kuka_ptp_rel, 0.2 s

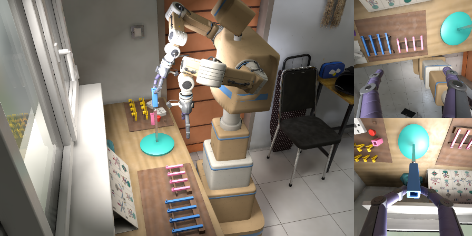R joints 121 3 -109 108 -67 -2 97, 426 -64 387, 43 6 -90, -12 99 1, 22, tips 0 -19 146, 0 20 147. L joints 122 35 -114 130 -70 16 -88, 306 240 351, 0 0 -100, 0 -100 0, 126, tips 0 75 146, 0 -74 147. Torso joints 598. Base. Camera 488 1362 1177, -10 -82 -57, -99 13 -1

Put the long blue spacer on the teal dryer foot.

R: PTP_REL {A1 -1.81, A2 0.22, A3 -0.94, A4 1.23, A5 0.85, A6 -3.09, A7 0.37}
R: GRIP(7.4)
